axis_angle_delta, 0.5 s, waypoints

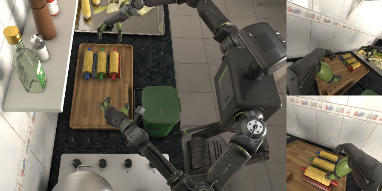R 621 -320 170, 13 50 -86, 98 7 19, 83, tips 15 -2 125, 24 96 125, 6 96 125, -10 40 66, -21 39 60. L 563 73 210, -7 -84 -54, -98 16 -13, 62, tips 15 -8 124, 24 -85 125, 6 -85 126, -10 -40 66, -21 -39 60. Base. Camera 520 642 1227, -6 -51 -86, -100 -1 7

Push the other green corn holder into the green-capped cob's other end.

done
